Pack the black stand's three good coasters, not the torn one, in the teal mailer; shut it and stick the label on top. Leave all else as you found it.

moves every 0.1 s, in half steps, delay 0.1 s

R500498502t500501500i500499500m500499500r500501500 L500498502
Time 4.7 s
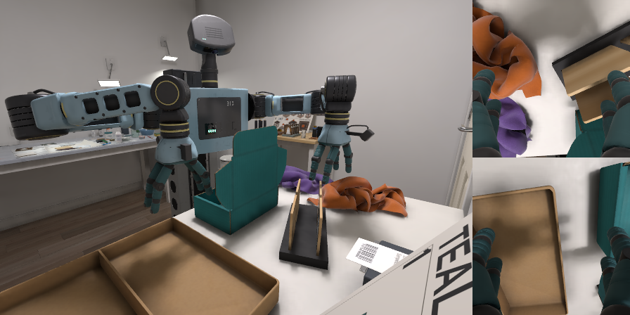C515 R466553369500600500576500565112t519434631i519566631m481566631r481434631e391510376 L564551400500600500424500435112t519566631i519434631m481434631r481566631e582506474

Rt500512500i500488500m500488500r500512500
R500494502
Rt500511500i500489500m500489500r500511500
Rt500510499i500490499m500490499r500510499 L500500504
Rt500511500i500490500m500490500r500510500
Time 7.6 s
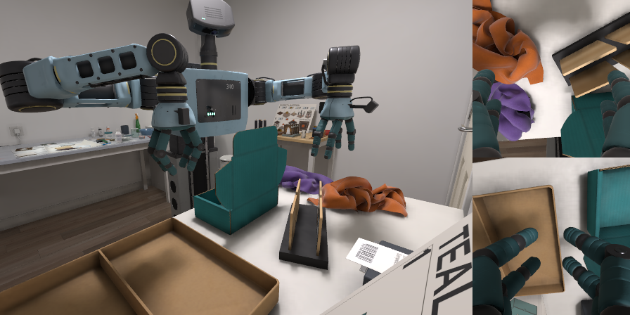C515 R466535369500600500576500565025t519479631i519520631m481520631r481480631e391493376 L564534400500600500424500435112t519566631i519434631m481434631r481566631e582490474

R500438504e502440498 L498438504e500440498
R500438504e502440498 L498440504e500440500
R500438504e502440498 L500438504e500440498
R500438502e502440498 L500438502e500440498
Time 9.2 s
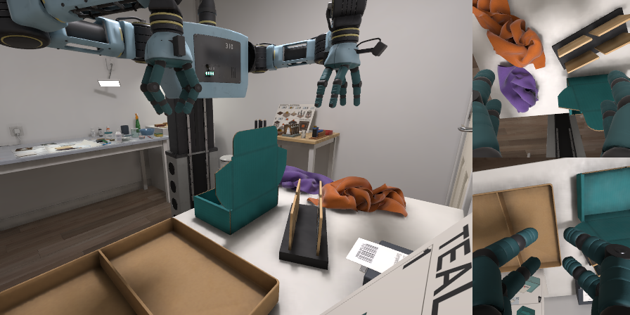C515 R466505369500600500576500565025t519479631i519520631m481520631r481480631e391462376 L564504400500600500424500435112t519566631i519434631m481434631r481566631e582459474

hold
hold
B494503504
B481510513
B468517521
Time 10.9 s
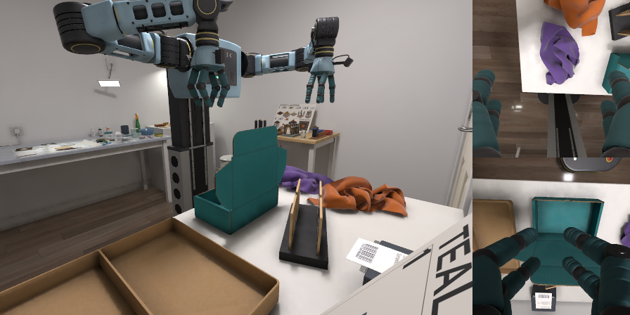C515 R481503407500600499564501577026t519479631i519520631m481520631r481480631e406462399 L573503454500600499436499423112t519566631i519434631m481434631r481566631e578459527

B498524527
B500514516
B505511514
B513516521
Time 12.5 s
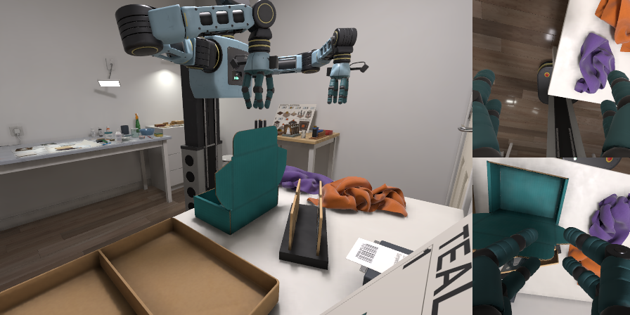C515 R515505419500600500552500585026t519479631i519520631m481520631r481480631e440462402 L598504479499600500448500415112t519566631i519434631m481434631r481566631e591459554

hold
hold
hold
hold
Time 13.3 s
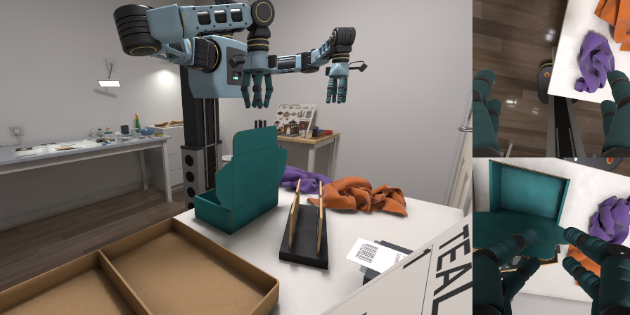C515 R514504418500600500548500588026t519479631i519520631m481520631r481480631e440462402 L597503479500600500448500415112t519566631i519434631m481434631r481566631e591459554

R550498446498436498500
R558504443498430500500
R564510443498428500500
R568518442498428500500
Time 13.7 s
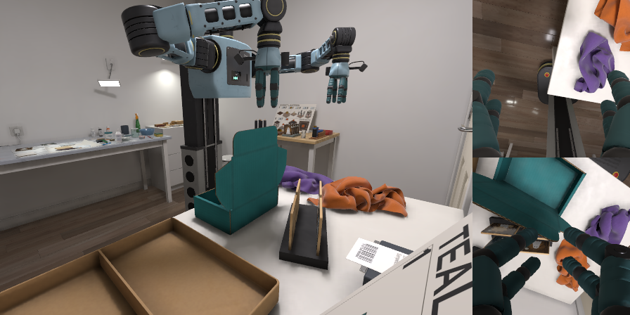C515 R521504409500600500517500598026t519479631i519520631m481520631r481480631e447463400 L597504478500600500448500415112t519566631i519434631m481434631r481566631e591459554

R569526446498430498500
R569534448498430498500
R563544453498430498500
R560552457498428498500
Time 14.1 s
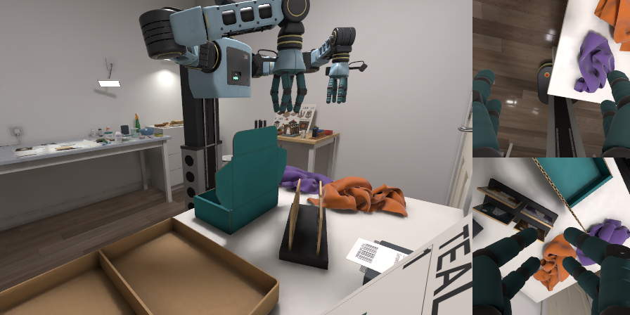C515 R533507400500600501478499597026t519479631i519521631m481520631r481480631e457465399 L597503478500600500448500415112t519566631i519434631m481434631r481566631e591459554

R552562464498428498500
R543570471498428498500
R530578481498428498500e527516503
R517588488498428498500
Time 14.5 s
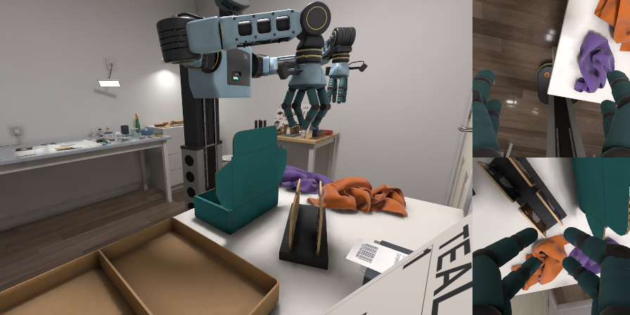C515 R542517393499600501441499581026t519479631i519521631m481520631r481480631e466468399 L597503478500600500448500415112t519566631i519434631m481434631r481566631e591459554

R500598496498430498500
R487604506498432498500
R477594511498442498500
R475576513500454498500
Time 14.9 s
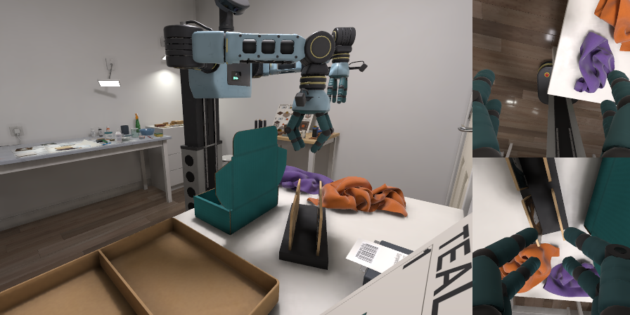C515 R543532391499600500415499552026t519479631i519521631m481520631r481480631e467472399 L597503478500600500448500415112t519566631i519434631m481434631r481566631e591459554

R481546510500472498500
R489524507500486498500
hold
hold
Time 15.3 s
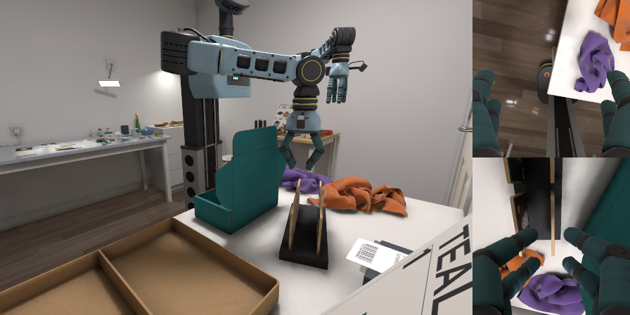C515 R540542393500600500406500534026t519479631i519521631m481520631r481480631e465474399 L597503478500600500448500415112t519566631i519434631m481434631r481566631e591459554

hold
hold
R498512504
R498528504i500498500m500498500r500502500
R496554504t500504499i500493498m500493498r500507498
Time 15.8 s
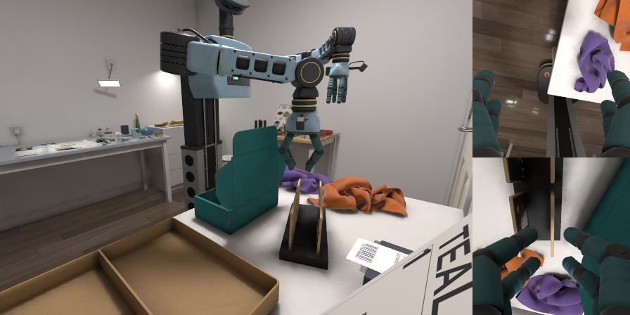C515 R540543393500600500406500533026t519479631i519521631m481520631r481480631e464475399 L597503478500600500448500415112t519566631i519434631m481434631r481566631e591459554

R496570504t500503500i500497500m500498500r500502500
R496578504t500504499i500494498m500494498r500506498
R498572502t500502501i500500501m500500501r500500501
R498556502t500503500i500495499m500495499r500505499
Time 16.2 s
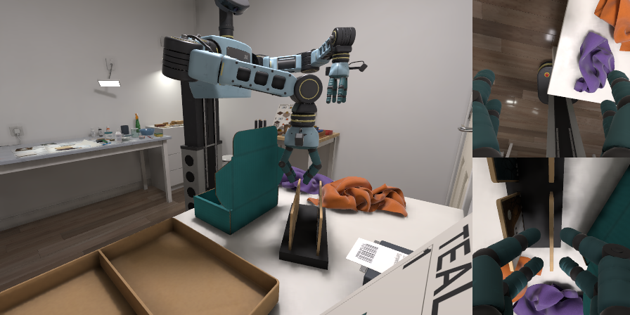C515 R540553393500600500406500533018t519482631i519516631m481517631r481483631e466478400 L597503478500600500448500415112t519566631i519434631m481434631r481566631e591459554

R498538502t500499501i500501501m500502501r500498501
R498520502t500499500i500502500
Rt500499500i500503501
hold
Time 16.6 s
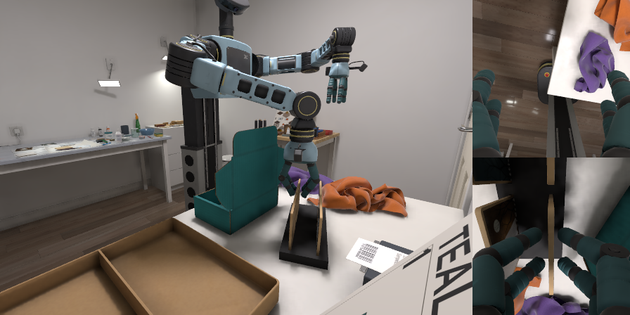C515 R540561393500600500406500533016t519483631i519515631m481516631r481484631e467481401 L597503478500600500448500415112t519566631i519434631m481434631r481566631e591459554

Rt500505500i500496500m500495500r500505500
Ri500495500m500495500r500505500
Rt500505500i500495500m500495500r500505500
Rt500505500i500495500m500495500r500505500
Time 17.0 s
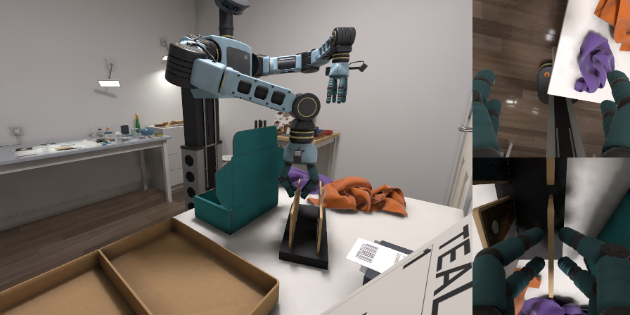C515 R540561393500600500406500533012t519486631i519514631m481514631r481486631e467481401 L597503478500600500448500415112t519566631i519434631m481434631r481566631e591459554

Rt500505500i500495500m500495500r500505500
Rt500505500i500495500m500495500r500505500
Rt500505500i500495500m500495500r500505500
Rt500503499i500495498m500495498r500505498
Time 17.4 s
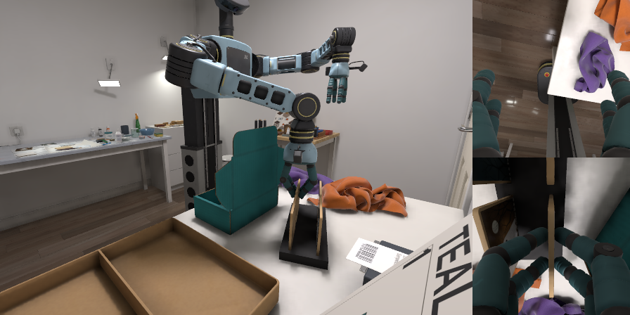C515 R540561393500600500406500533002t519491631i519510632m481509632r481491632e467481401 L597503478500600500448500415112t519566631i519434631m481434631r481566631e591459554

Rt500507496i500488494m500488494r500511494
Rt500511494i500481490m500482490r500518490
Rt500512493i500481489m500481489r500519489
Ri500482490m500482490r500518490
Rt500511494
Rt500511495
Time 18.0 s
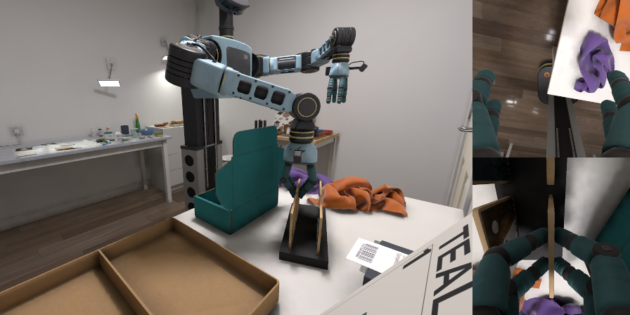C515 R540561393500600500406500533000t519492630i519508631m481508631r481492631e467481401 L597503478500600500448500415112t519566631i519434631m481434631r481566631e591459554

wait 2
R500490502
R500480502
R500458502
R498436504
R498404502
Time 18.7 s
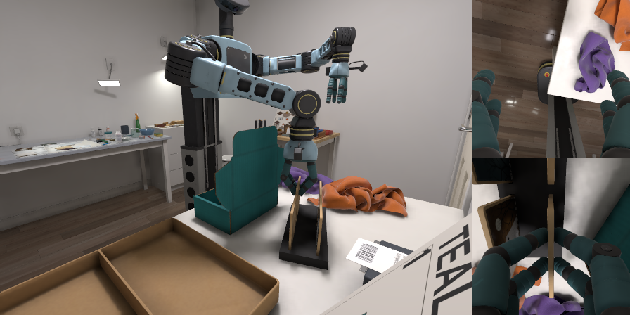C515 R540559393500600500406500533000t519492630i519508631m481508631r481492631e467480401 L597503478500600500448500415112t519566631i519434631m481434631r481566631e591459554

R498378502
R500358502502504500500
R498350500504510500500
R495344494508526497500
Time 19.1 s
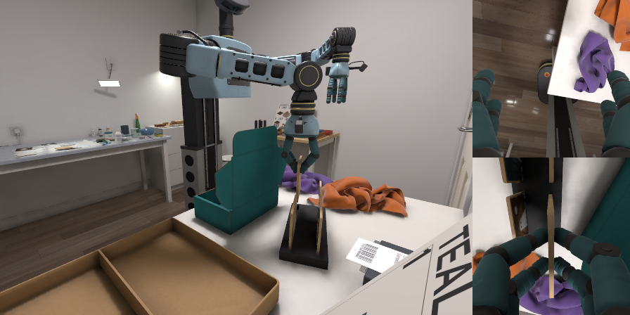C515 R540541393501600500406501534000t519492630i519508631m481508631r481492631e463475399 L597503478500600500448500415112t519566631i519434631m481434631r481566631e591459554

R491342489511542495500
R479342488515556492500e477456496
R465348494519564492500e468454498
R450362501521568492500
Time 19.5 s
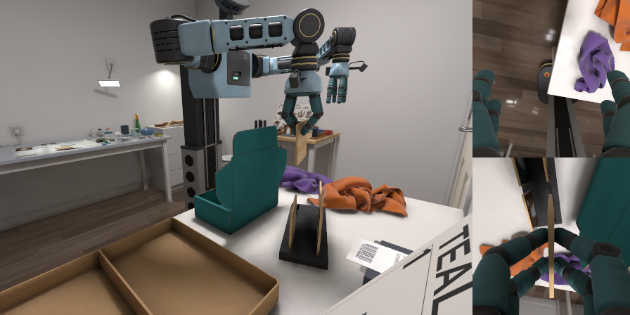C515 R539516391505600504414502551000t519492630i519508631m481508631r481492631e460468399 L597503478500600500448500415112t519566631i519434631m481434631r481566631e591459554

R437378511523570493500
R424398518526570495500
R416416525526568497500
R409438532528568499500
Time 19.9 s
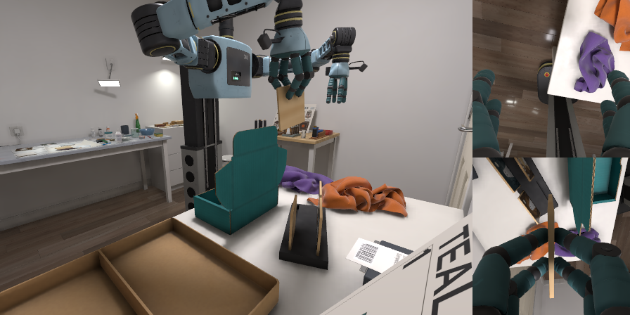C515 R530496392513598513440498580000t519492630i519508631m481508631r481492631e450462399 L597503478500600500448500415112t519566631i519434631m481434631r481566631e591459554

R404460539530568499500
R402484545532568500500
R403506551534568502500
R407528554535566504500
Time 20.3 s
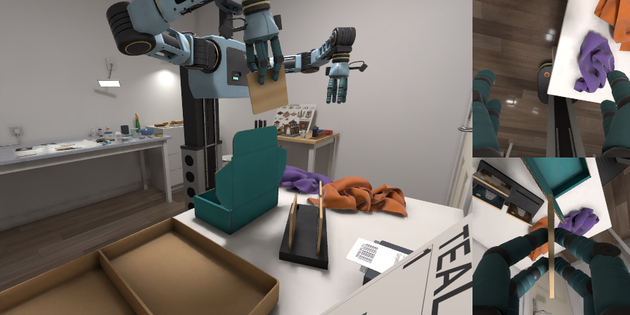C515 R515488397521596521473485595000t519492630i519508631m481508631r481492631e433460405 L597503478500600500448500415112t519566631i519434631m481434631r481566631e591459554

R414552558537566506500
R424578561537564508500
R435600564537564508500e419484583
R450622562537560508500e439488569
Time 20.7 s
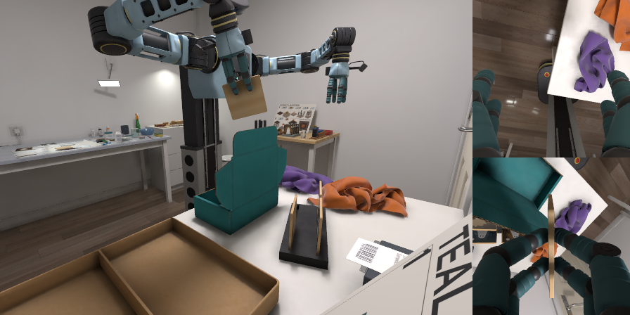C515 R501495406528591530510466594000t519492630i519508631m481508631r481492631e415458417 L597503478500600500448500415112t519566631i519434631m481434631r481566631e591459554

R464636560537558510500e461490549
R480646555535552510500e486492520
R491646549531546511500e504496496
R498628540525538509500
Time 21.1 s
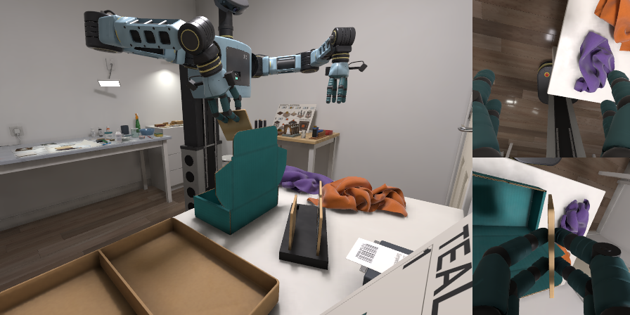C515 R495517416535586538540450577000t519492630i519508631m481508631r481492631e407456426 L597503479500600500448500415112t519566631i519434631m481434631r481566631e591459554

R501600530519530506500
R500562520
hold
hold
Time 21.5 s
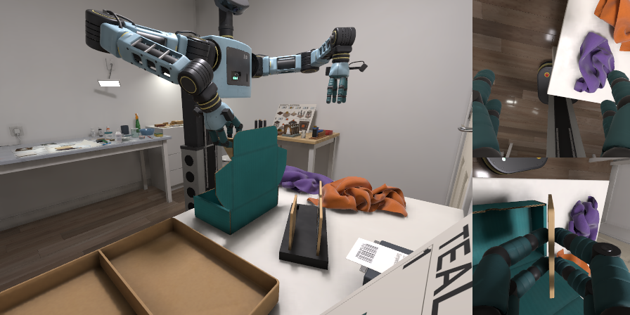C515 R495534421539582542554443561000t519492630i519508631m481508631r481492631e410456423 L597504478500600500448500415112t519566631i519434631m481434631r481566631e591459554

R498502504
hold
hold
R511508495
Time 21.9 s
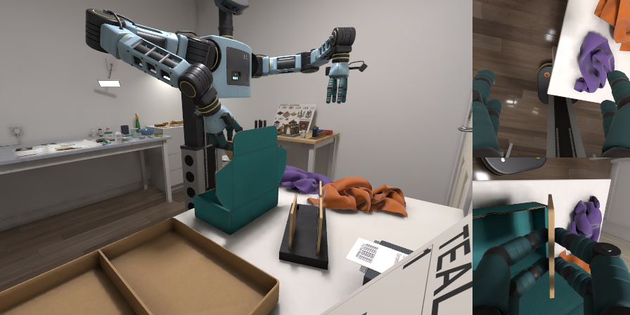C515 R495536421539582542555443560000t519492630i519508631m481508631r481492631e410456423 L597503478500600500448500415112t519566631i519434631m481434631r481566631e591459554

R527522489
R546542477500500502500
R557560472
R548584477
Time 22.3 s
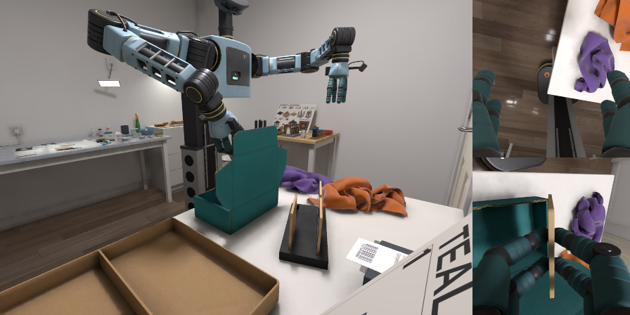C515 R500540419539582542556443560000t519492630i519508631m481508631r481492631e414458419 L597503479500600500448500415112t519566631i519434631m481434631r481566631e591459554

R531602487500500500500
R511606495
R500598500
R496574502
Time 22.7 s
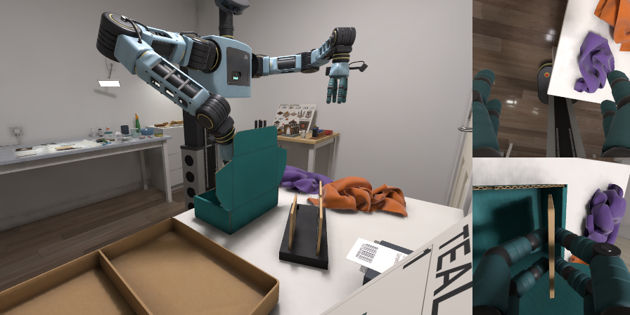C515 R505556416538582543555442560000t519492630i519508631m481508631r481492631e425464409 L597504478500600500448500415112t519566631i519434631m481434631r481566631e591459554

R498550502t500508496i500487493m500486493r500514493
R498526502t500503499i500495498m500495498r500505498
R500512504t500499500i500501500m500501500r500499500
R500502504t500498500i500502500m500502500r500498500
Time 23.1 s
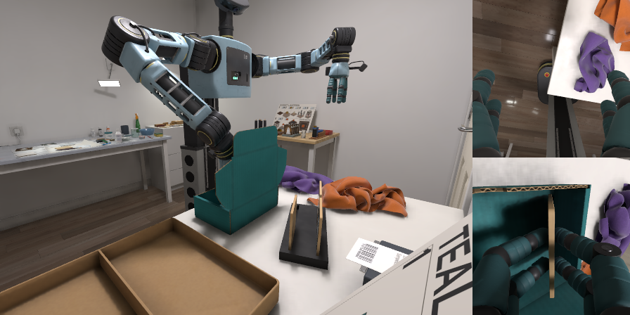C515 R505564416538582543556442560001t519492630i519508631m481508631r481491631e430467407 L597503478500600500448500415112t519566631i519434631m481434631r481566631e591459554

R501498506t500499500i500500499m500500499r500499500
R501496506t500498500i500502500m500502500r500498500
Rt500494500i500505500m500506500r500494500
R496504498t500493500i500506500m500507500r500494500
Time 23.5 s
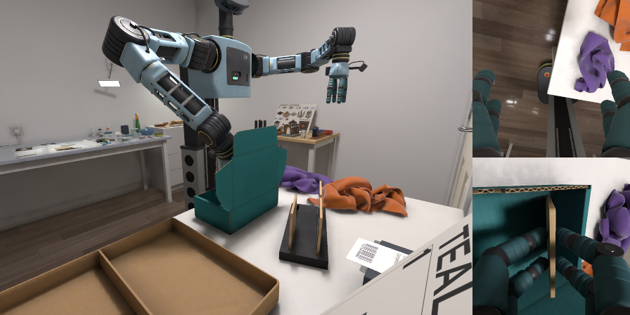C515 R506565416538582543556443560005t519489631i519510631m481510631r481489631e430467406 L597503478500600500448500415112t519566631i519434631m481434631r481566631e591459554

R491514491t500495500i500505500
R482526484
R477534478m500501500
R475538477
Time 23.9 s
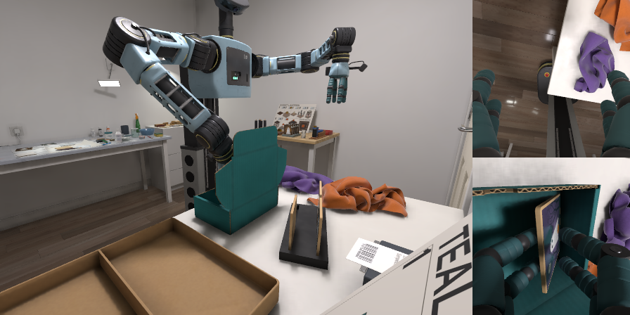C515 R504567414538582543556443560016t519483631i519516631m481517631r481484631e431467406 L597503478500600500448500415112t519566631i519434631m481434631r481566631e591459554

R473540475
R471538473
R471534471
R473524473
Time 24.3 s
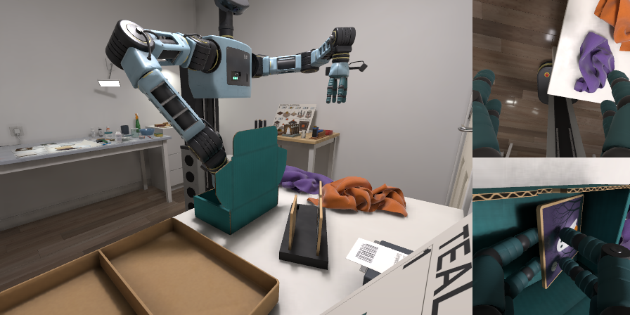C515 R500574410539582543555442560017t519483631i519516631m481517631r481484631e433469405 L597503478500600500448500415112t519566631i519434631m481434631r481566631e591459554

R477512478
R484504486
hold
hold
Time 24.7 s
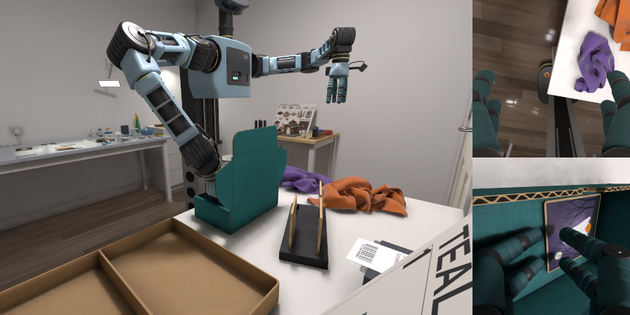C515 R496576406539582543556442560017t519483631i519516631m481517631r481484631e434470405 L597503478500600500448500415112t519566631i519434631m481434631r481566631e591459554

R498498502
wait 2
R500476502
R498448504t500499500i500501500m500501500r500499500
R495410507
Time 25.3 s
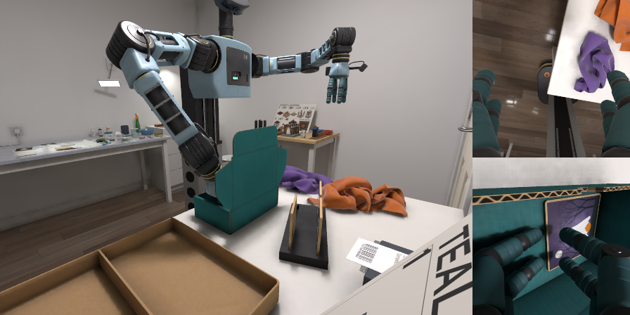C515 R496575406538582543556443560017t519483631i519516631m481517631r481484631e433470405 L597503478500600500448500415112t519566631i519434631m481434631r481566631e591459554

R488380515t500496500i500505500m500504500r500496500
R471364527498496498500i500504500e408446560
R460356535494492497500i500504500e404448577
R461348528487480495500m500502500r500498500
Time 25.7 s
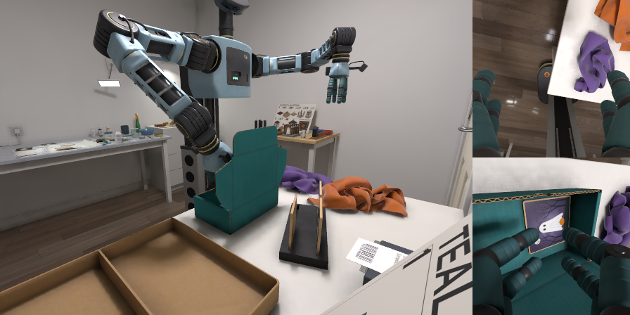C515 R493556408538582542555443561024t519480631i519520631m481520631r481480631e423462411 L597504478500600500448500415112t519566631i519434631m481434631r481566631e591459554

R473340513479466492500
R493336495471452491500
R516338482467444490500e481492524
R539352472463438490500e509510489
